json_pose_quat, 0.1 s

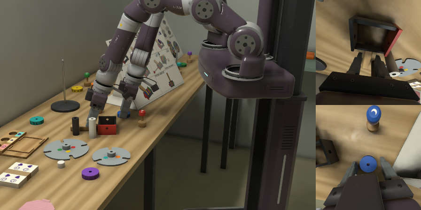R 433 -80 19, 27 -2 -96, -7 -100 0, 68. L 552 52 35, 33 0 -94, 1 100 0, 37. Base. Camera 461 1453 643, -10 -93 -36, -100 9 2
{"right": {"position": [0.433, -0.080, 0.019], "rotation": [0.005, 0.990, -0.034, 0.139], "gripper": 0.068}, "left": {"position": [0.552, 0.052, 0.035], "rotation": [0.166, 0.005, 0.986, 0.002], "gripper": 0.037}, "base": [0.000, 0.000, 0.000]}

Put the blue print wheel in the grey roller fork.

{"right": {"position": [0.434, -0.080, 0.016], "rotation": [0.004, 0.989, -0.034, 0.141]}, "left": {"position": [0.558, 0.053, 0.022], "rotation": [0.169, 0.005, 0.986, 0.000]}}
